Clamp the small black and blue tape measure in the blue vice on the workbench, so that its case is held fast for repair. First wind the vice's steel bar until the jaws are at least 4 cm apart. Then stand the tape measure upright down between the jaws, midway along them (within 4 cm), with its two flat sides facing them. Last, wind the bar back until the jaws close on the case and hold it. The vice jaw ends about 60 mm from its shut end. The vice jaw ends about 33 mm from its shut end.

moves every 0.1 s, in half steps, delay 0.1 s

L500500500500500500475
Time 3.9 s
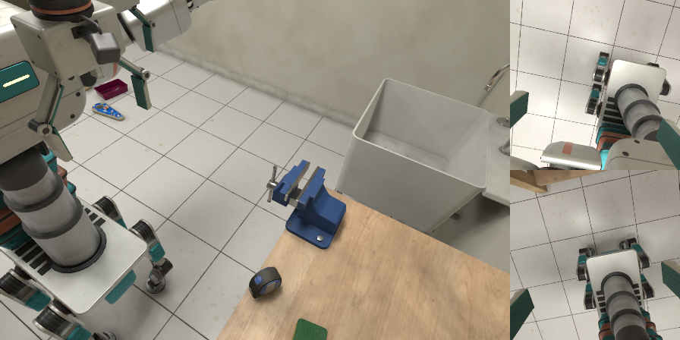C547 R448581345500600500449500414144e386528289 L434588411500600500449500414144e478556475

L523514498495500497500
L557536498490498491460
L589556497485498487460
L606566497482496483460
L612568496481496482464
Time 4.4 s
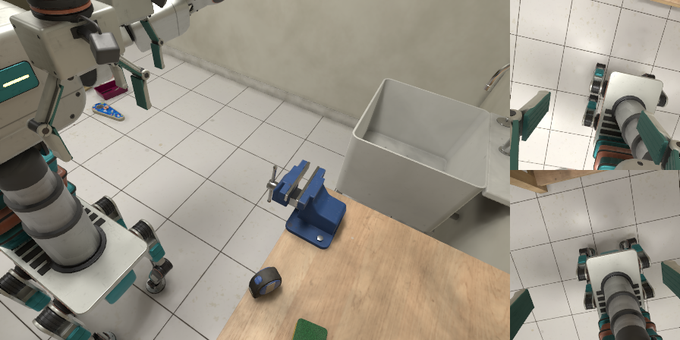C547 R448581345500600500449500414144e386528289 L444594411504600494449497414098e477561481

L613568494480496479460
L613568494479498481471
L612568496479498481469
L612568496479498481500
L612568496480496479468
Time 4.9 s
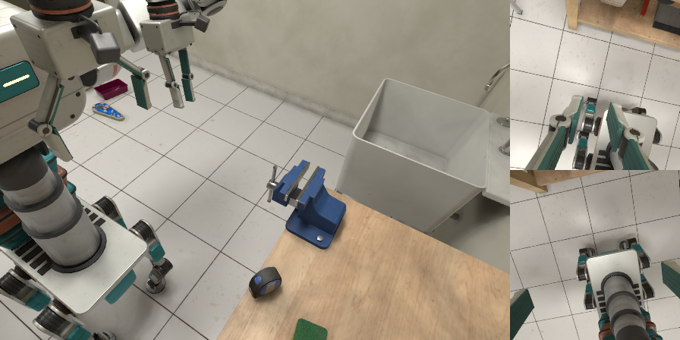C547 R448581345500600500449500414144e386528289 L467608409516597480451490414022e471576498

L613568494480496479500
L613568494479496481500
L614568495479496481500
L612568496479496481500
L612568496479498481500
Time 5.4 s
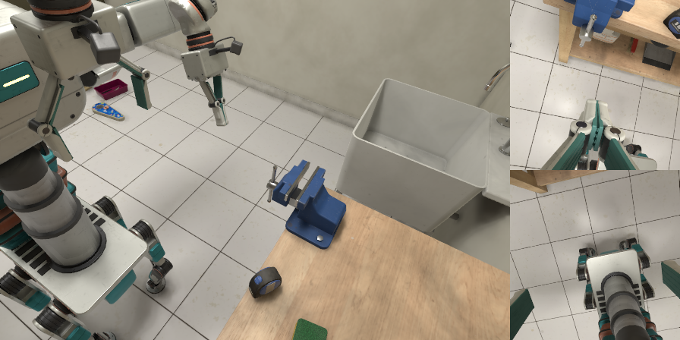C547 R448581345500600500449500414144e386528289 L491623408529590467451484414000e462586509

L612568496479498481500
L612568496478498483500
L612568496478496483500
L604562496480496484500
L594556496481496485500
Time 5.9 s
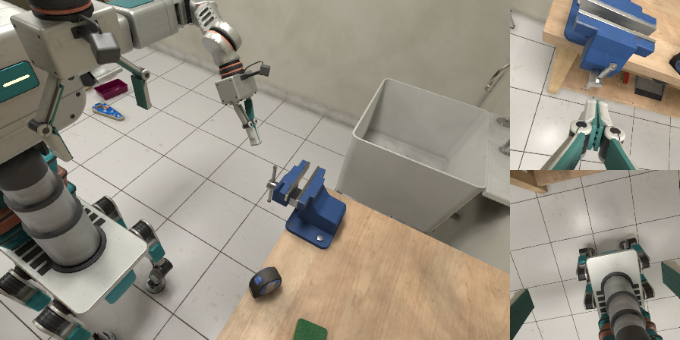C547 R448581345500600500449500414144e386528289 L514637407539580455450477416000e456590514

L568540495486498488500
L538524497
L516508498496500495500
hold
hold
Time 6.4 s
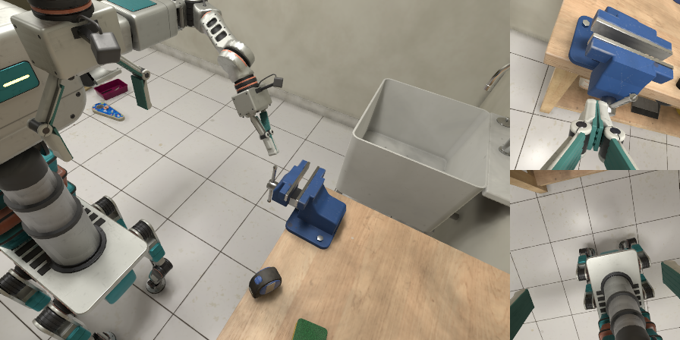C547 R448581345500600500449500414144e386527289 L525644406544574450450474417000e457592514

hold
L521532476
L541568458500498500500
L546606471
L536622497
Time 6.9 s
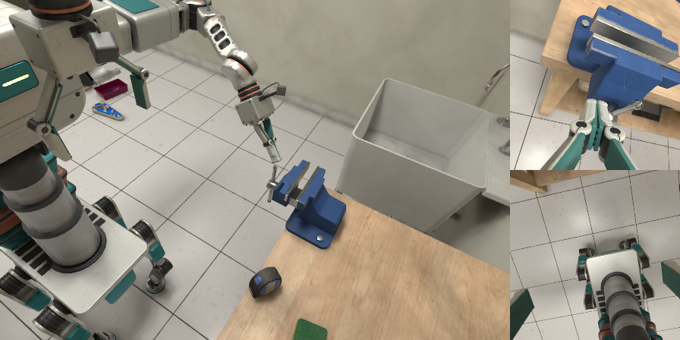C547 R448580345500600500449500414144e386527289 L528650402545574450450474417000e460593511

L510630500e520520482
L485624476e528528469
L462600435e540536455
L444566407e547538445
L435510393
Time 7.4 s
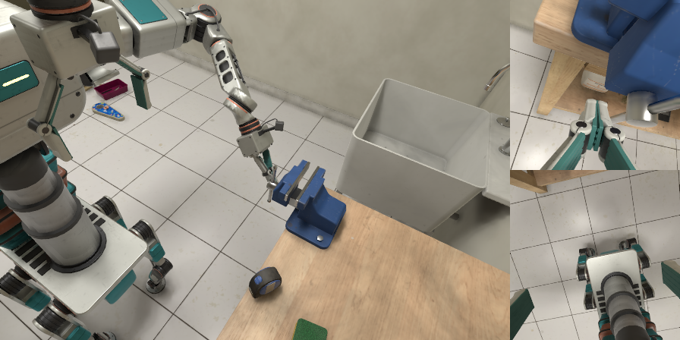C547 R449581344500600500449500414144e386527289 L528675396545574450450474417000e467599504

L433460392
L442416408
L463378434
L497364486
L527372535
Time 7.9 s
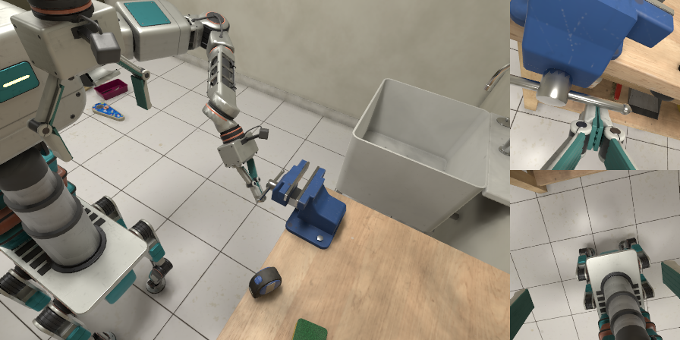C547 R448580344500600500449500414144e386528289 L517664381545575451451475416000e474601495

L552400576
L570436603
L575494611
L565554604
L547598577
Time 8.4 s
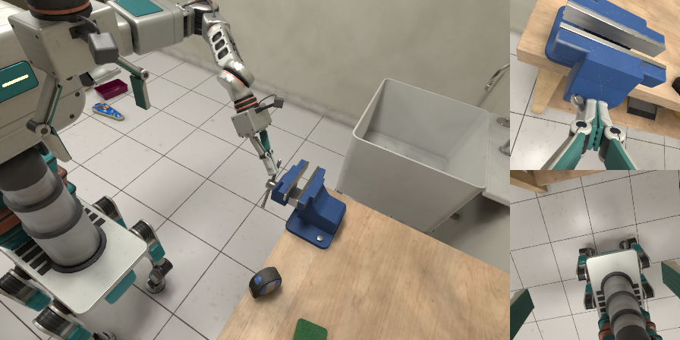C547 R448580344500600500449500414144e386527289 L526652395543574449450473418000e466594505

L527626545
L497630493
L470614448e539538456
L449578410e552538441
L437530390e556532432
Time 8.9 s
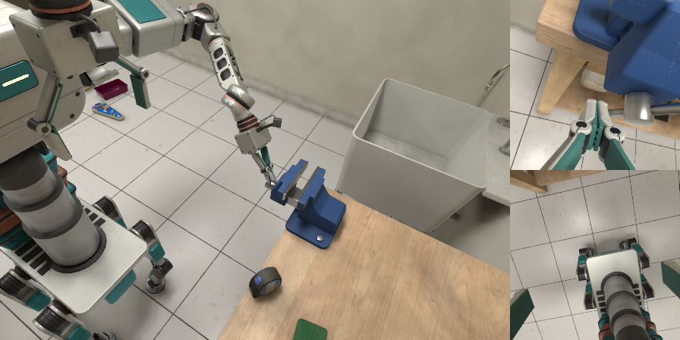C547 R448581345500600500449500414144e386528289 L527674398545574450451474417000e465599506

L436466391e548512443
L441418405e540492452
L463378437
L493362481
L525374534
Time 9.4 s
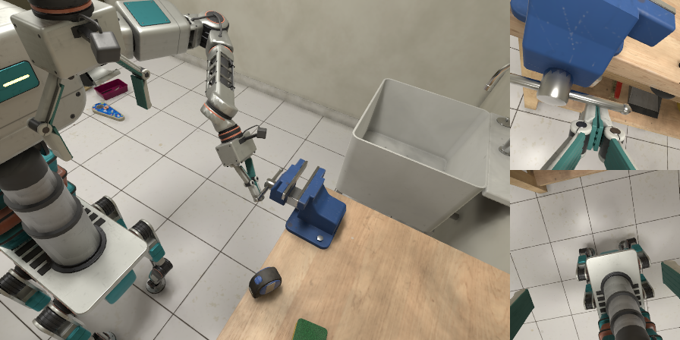C547 R448580345500600500449500414144e386527289 L515664382545575451451475416000e474600495

L553394572
L570438600
L576486612
L562554602
L548596583
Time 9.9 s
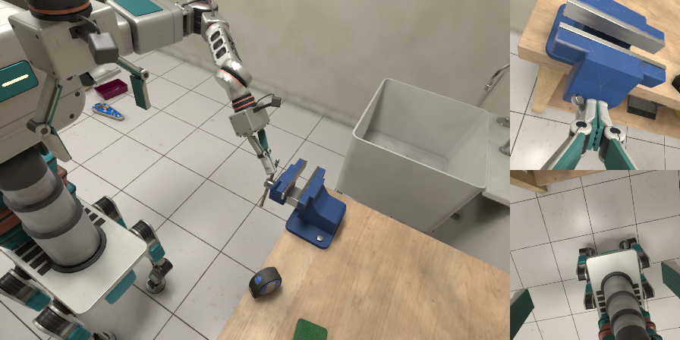C547 R448580344500600500449500414144e386527289 L524651396544574449450473418000e465594506

L526624544
L500634500
L471612449
L450584413e555536440
L437528390e556532434
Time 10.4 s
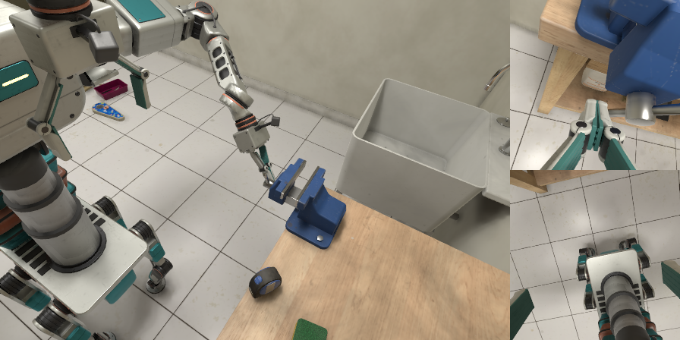C547 R448581345500600500449500414144e386527289 L526673399545574450451474417000e464598507

L435472386e554518435
L443418406e540494452
L460380430
L495364482
L523370527
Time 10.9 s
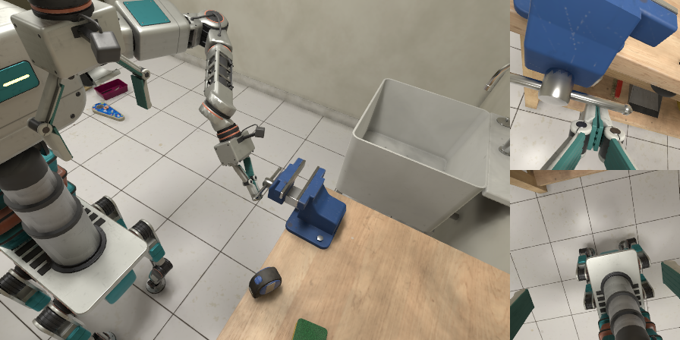C547 R448580345500600500449500414144e386527289 L514664382545575451451475416000e473600496

L551398571
L570430600
L575488611
L565546607
L547594580
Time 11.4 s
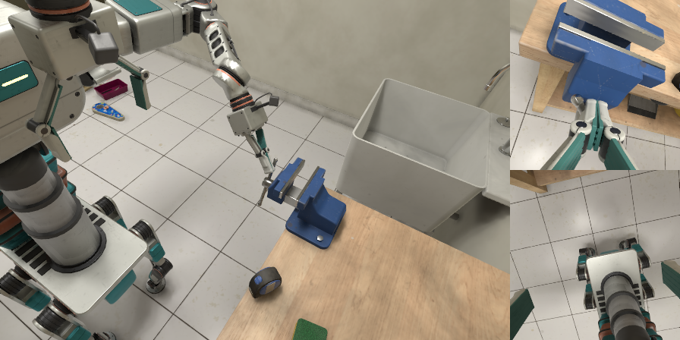C547 R448580344500600500449500414144e386527289 L523651397544574450450474418000e465594507

L530624549
L499630497
L474618453
L452580414e555538440
L437536390e561532430
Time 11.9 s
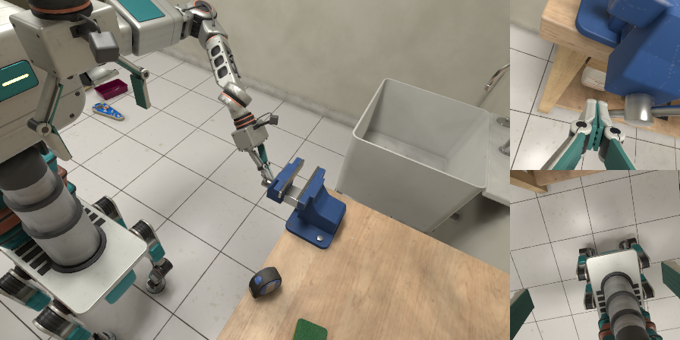C547 R448581345500600500449500414144e386527289 L524673400545574450450474417000e463597508

L435474389
L441424402
L461382433
L490362476
L523372527
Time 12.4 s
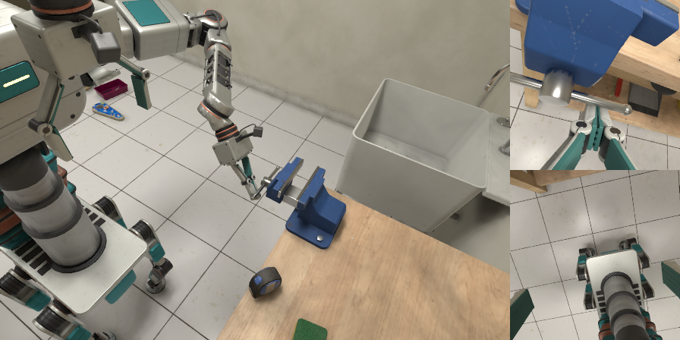C547 R448580345500600500449500414144e386528289 L513665383545575451451475416000e472600497

L549392567
L568432596
L576480612
L563546603
L551590585
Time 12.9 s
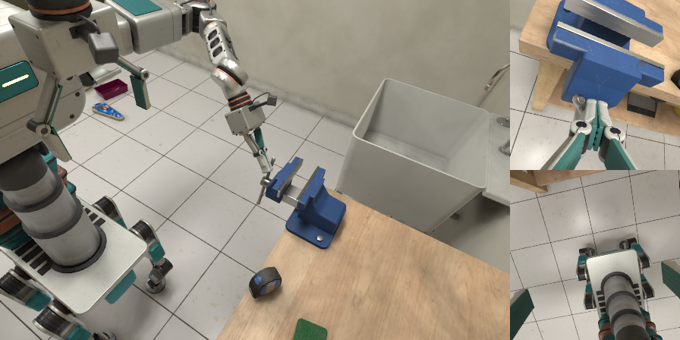C547 R448580344500600500449500414144e386527289 L522651397543575449450473418000e464593507

L530620549
L504634505
L474616453
L452590417e557538440
L438534391e562530433
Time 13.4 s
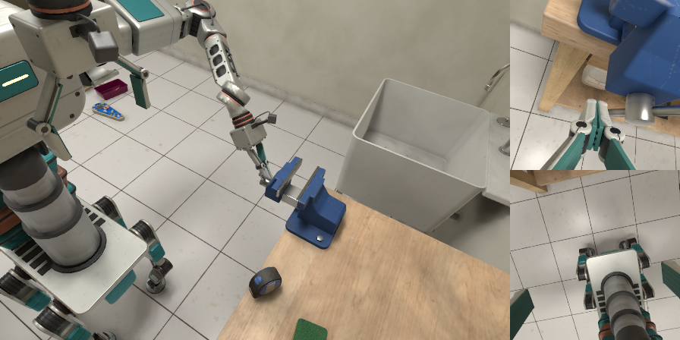C547 R448580345500600500449500414144e386528289 L523673401545574450450474417000e462597509

L435480386
L442426403
L454392421
L478404454
hold
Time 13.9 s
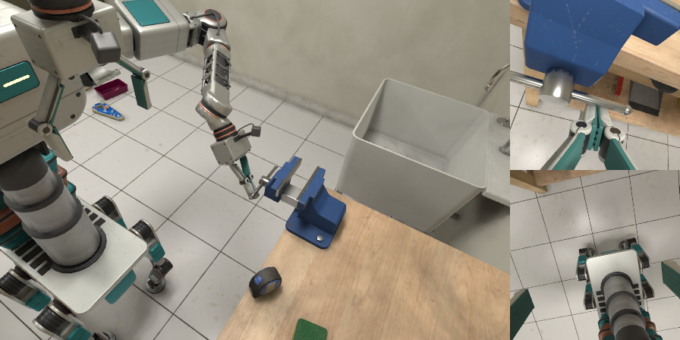C547 R448580345500600500449500414144e386528289 L512665384545575451451475416000e472600498

hold
hold
hold
L515454520
L529420546
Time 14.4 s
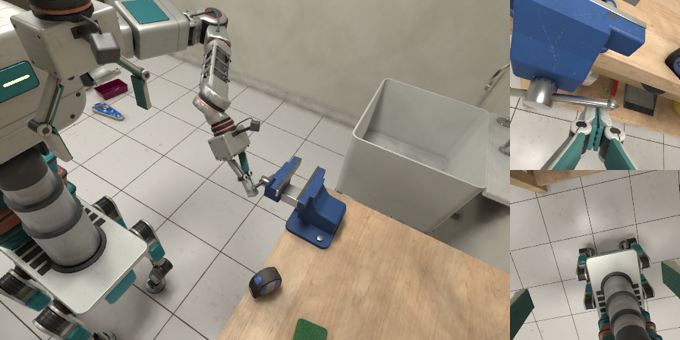C547 R448581345500600500449500414144e386528289 L511661382545575451451474417000e473598497

L552410581
L568432606
L574486612
L567542608
L549590584
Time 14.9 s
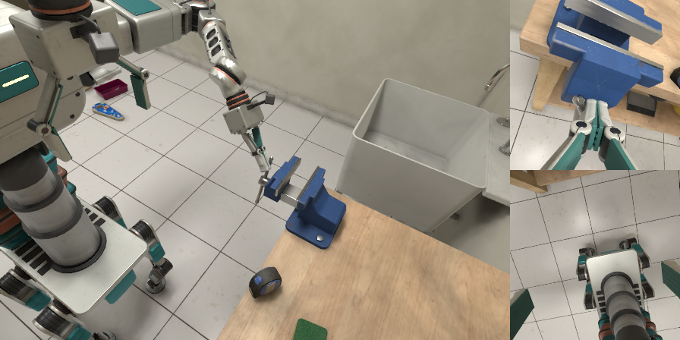C547 R448580344500600500449500414144e386528289 L520651398543574449450473418000e463593508

L531620555
L504632505
L476622457
L452588417e558536443
L438542391e566530431
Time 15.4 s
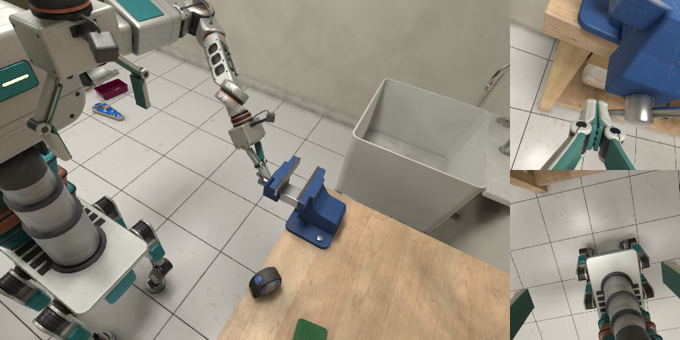C547 R448580345500600500449500414144e386528289 L522672402545574450450474417000e461597510

L435480389
L439430401
L457386428
L485364468
L519370522
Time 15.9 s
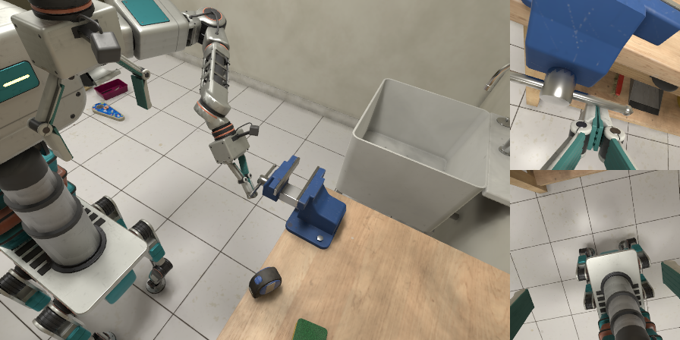C547 R448581345500600500449500414144e386527289 L511665385545575451451475416000e471599499

L544390563
L566428595
L576474609
L567540605
L553586589
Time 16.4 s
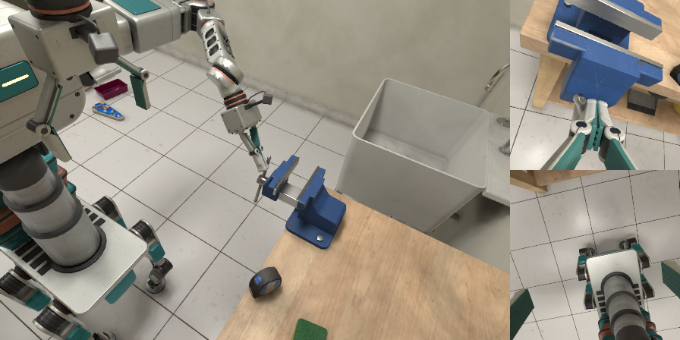C547 R448580344500600500449500414144e386527289 L519651398543575449450473418000e462593509

L532618553
L507634512
L477618458
L454594421e561534442
L440540392
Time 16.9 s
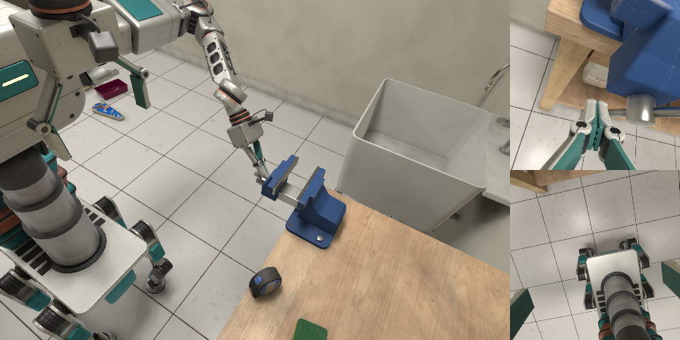C547 R448580345500600500449500414144e386527289 L521672403545574450450474417000e460596511

L433486385
L442428403
L453388423
L489366471
L516366516
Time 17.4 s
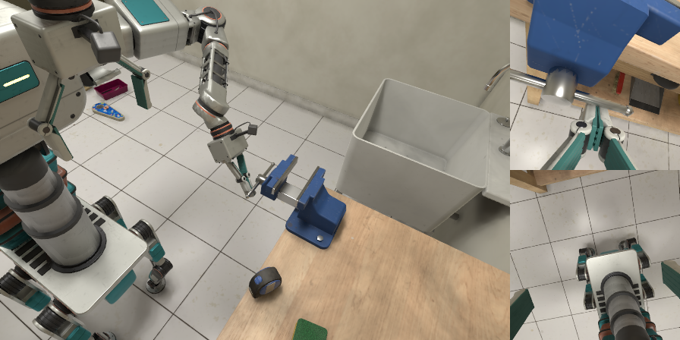C547 R448580345500600500449500414144e386527289 L509666386545575452452475416000e471599500

L545390562
L560408586
L544412571
L510412531499502497500
L490422469507510497500
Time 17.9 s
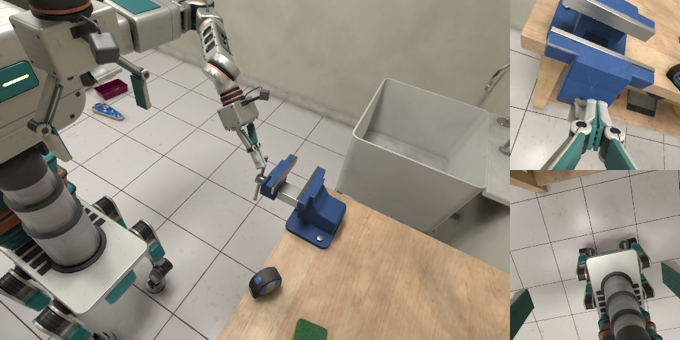C547 R448581345500600500449500414144e386527289 L516646397545574450451474417000e462592509

L485440418516518498500e573482428
L492462383520522499500e600476391
L498474374522524500520
L498480371520524499500
L498478371520526499540
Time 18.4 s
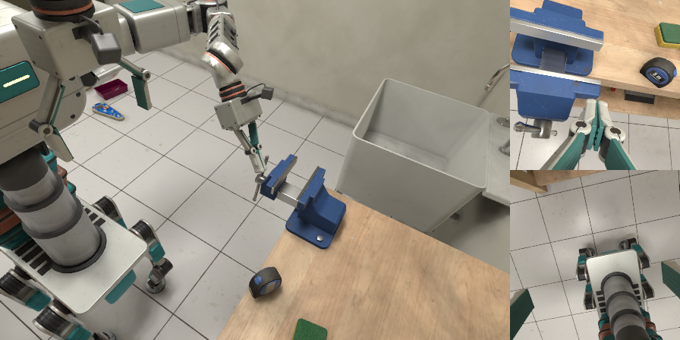C547 R449581345500600500449500414144e386528289 L514635379539579453440484422005e474588496

L499480369517526500525
L500482367517526500523
L499484369516528501500
L499488369516528501529
L502502371516528501500
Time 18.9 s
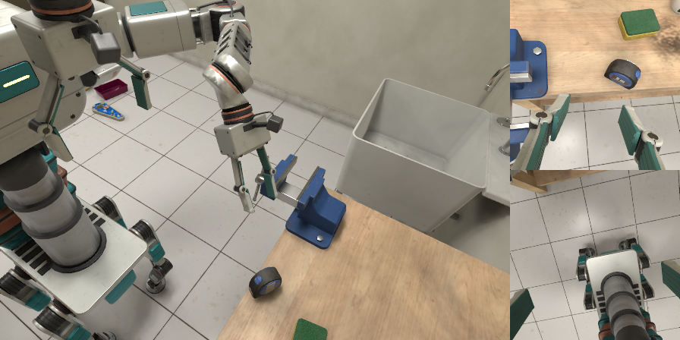C547 R448581345500600500449500414144e386528289 L514631351530586458425493434066e488582466

L506524376514528500525
L510558396514528500500
Re502500501 L514586418513528502500e501510402
L515598442510522500500e497496423
L516590462506516499500e493478442
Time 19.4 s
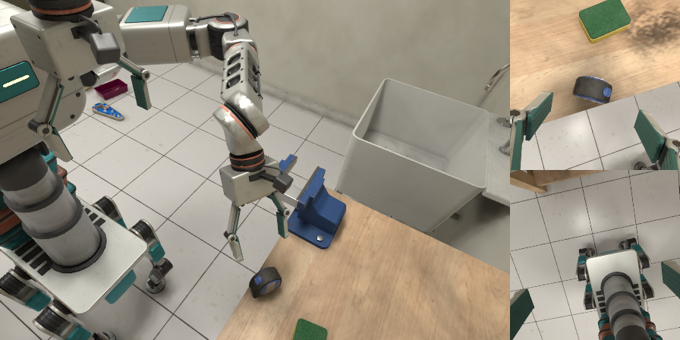C547 R448581345500600500449500414144e386528289 L515641328520591463413499450100e491580438

L511562481e494474467
Le497488486
hold
L501502503500500500500
hold
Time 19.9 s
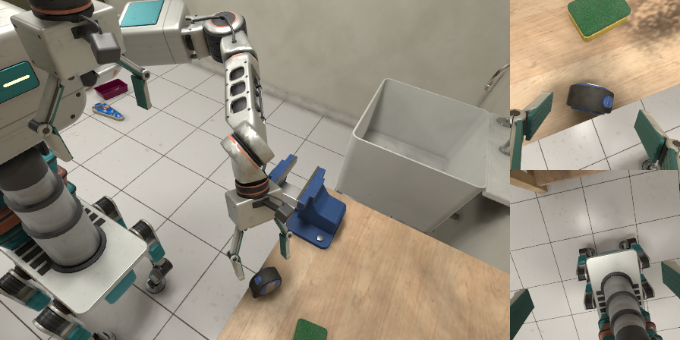C547 R448580345500600500449500414144e386528289 L517651325519591464411500454100e490577430

hold
L507532493500494500500
L513564487500488500500
L517584482
L515578481
L510558485
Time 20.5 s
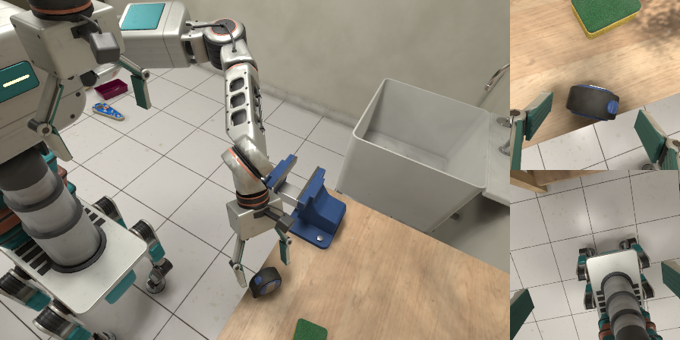C547 R448581345500600500449500414144e386528289 L519659323520592465413500450100e490581427

L507538490
L504520493
hold
hold
L500500500500498500460
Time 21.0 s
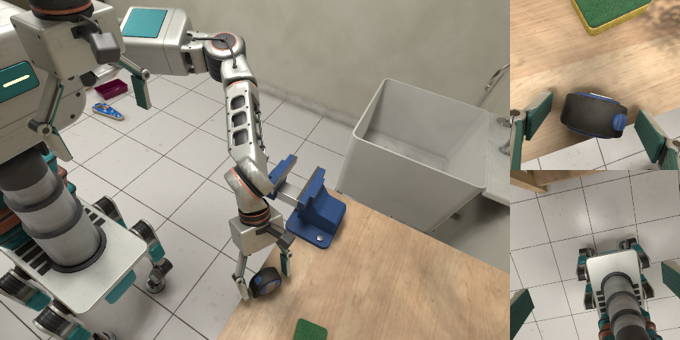C547 R448581345500600500449500414144e386528289 L520667321520591465413500450100e490586424

L500500500500500500460
L500500500500500500460
L500500500500500500460
L500500500500500500490
L500500500500500500490
L500492500500500500490
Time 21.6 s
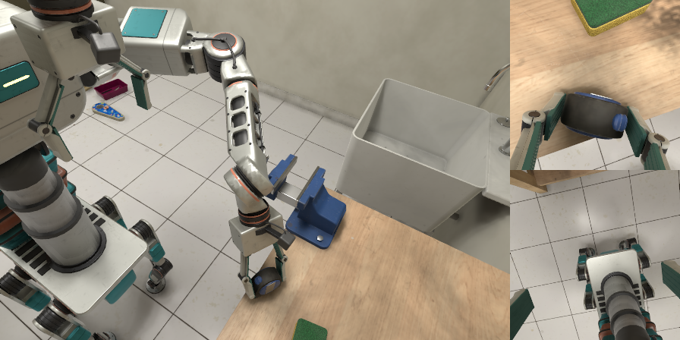C547 R448581345500600500449500414144e386528289 L520667321521591465414500450072e490586424

L500454500500496500500
L502408501500492500500
L503372507500486500500
L506364516502482501500
L519374539502478501500
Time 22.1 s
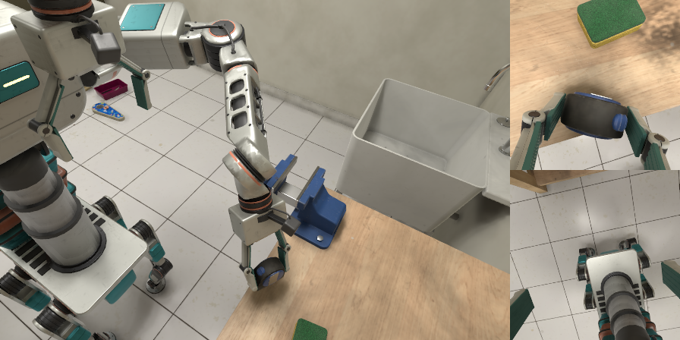C547 R448581345500600500449500414144e386528289 L521653321522591466416500445072e490580425

L532390563502476501500
L545420591502474501500
L553446608502474501500
L560466618500474500500
L563478622500474500500
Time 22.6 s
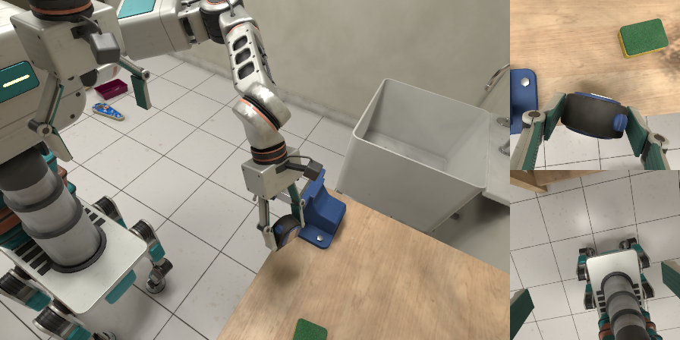C547 R448581345500600500449500414144e386528289 L529634337527592471427500431072e489567435

L560482625500474500500
L554486628500474500500
L543488630500474500500
L530492631501476498500
L513496624500480500500
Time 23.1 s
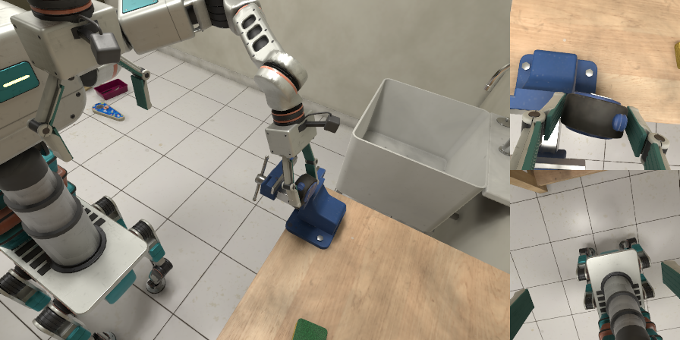C547 R448581345500600500449500414144e386528289 L540631364533592476442500419072e488566455

L498500610500484500500
L492502572
hold
hold
hold
